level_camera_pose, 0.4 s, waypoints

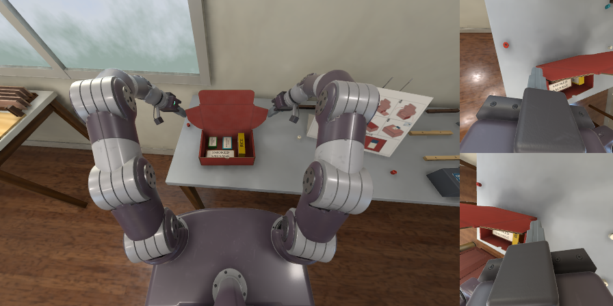R 188 533 566, -43 86 29, 88 32 35, 0. L -216 534 565, 43 85 32, 88 -31 -35, 0. Base. Head 0 57. Camera 718, 0 84 54, 100 0 0
R547633391457586529588532535000 L446634391543585532588469465000 B500500500 E500500

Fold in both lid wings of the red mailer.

R544633383460589523589532533000 L449633383540588526590469468001
